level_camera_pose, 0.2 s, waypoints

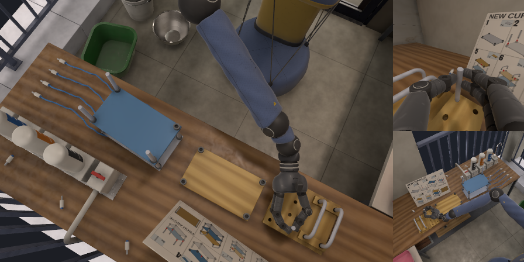R 307 1007 -24, 4 27 -96, -100 0 -4, 6, tips 0 -14 175, 15 15 178, -15 16 178. Base. Camera 1112, 0 96 28, 100 0 0
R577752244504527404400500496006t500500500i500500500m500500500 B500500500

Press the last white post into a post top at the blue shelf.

R577749244504527404400500496000t500530483i500476488m500475488
